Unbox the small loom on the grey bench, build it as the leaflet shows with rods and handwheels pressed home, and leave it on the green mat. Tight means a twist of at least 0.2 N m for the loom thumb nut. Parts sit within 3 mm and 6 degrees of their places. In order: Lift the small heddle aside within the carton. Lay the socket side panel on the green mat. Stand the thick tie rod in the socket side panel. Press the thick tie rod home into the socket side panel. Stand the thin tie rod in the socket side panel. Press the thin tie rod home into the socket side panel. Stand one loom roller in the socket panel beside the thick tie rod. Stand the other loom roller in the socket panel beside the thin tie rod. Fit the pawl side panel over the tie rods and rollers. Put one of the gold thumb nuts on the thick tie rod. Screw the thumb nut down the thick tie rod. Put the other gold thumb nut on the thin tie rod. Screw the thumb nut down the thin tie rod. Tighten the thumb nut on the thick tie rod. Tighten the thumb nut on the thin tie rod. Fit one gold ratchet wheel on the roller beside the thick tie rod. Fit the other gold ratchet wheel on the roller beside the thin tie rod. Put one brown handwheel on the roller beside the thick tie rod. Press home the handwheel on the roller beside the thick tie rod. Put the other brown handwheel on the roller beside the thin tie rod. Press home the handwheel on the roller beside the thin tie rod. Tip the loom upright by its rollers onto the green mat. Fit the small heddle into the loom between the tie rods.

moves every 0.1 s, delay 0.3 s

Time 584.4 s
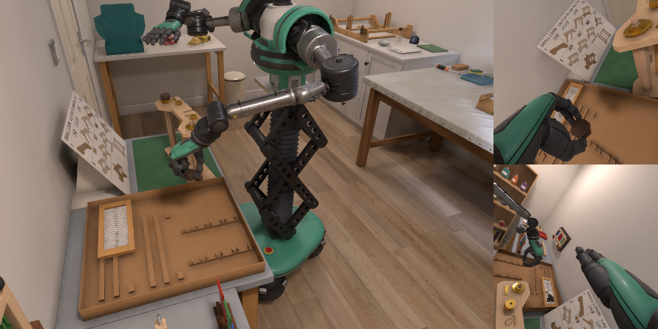C533 R433579543492589455481455413030t555604574i527644597m504654601r483645598l460624585e443577664 L456636461502600500595498469029t514476624i523430626m506434625r490458556l478458551e558572466

L495469548
L495469548
R500500500 L495470548
L495470548
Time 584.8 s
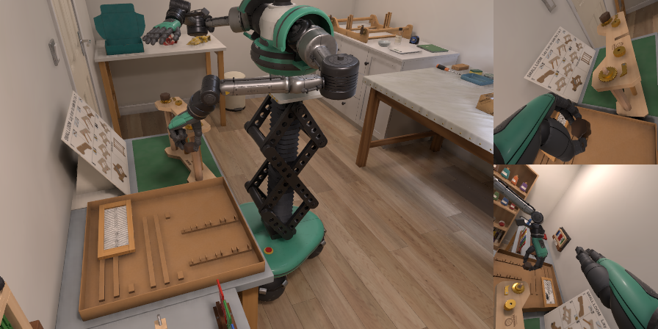C533 R433579543492589455482455413030t555604574i527644597m504654601r483645598l460624585e443577665 L454624480502600500590498456029t514476624i523430626m506434625r490458556l478458551e557571466

L495472546500500500500e482505499
L496485539e484504499
L497500530
L498511517
